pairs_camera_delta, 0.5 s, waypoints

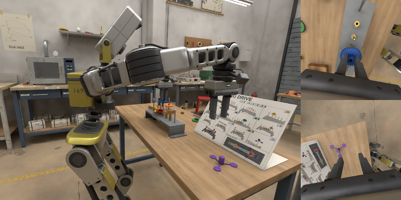R 238 52 537, -2 98 21, -91 7 -41, 43. L 89 -9 1045, -3 98 22, -90 7 -42, 20. Base. Camera 407, 2 -98 -22

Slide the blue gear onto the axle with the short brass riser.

R: position x=+0 y=+0 z=+0 | L: position x=+2 y=+21 z=+0 rotation rx=-0.1 ry=+0.0 rz=-0.1 grip=-20
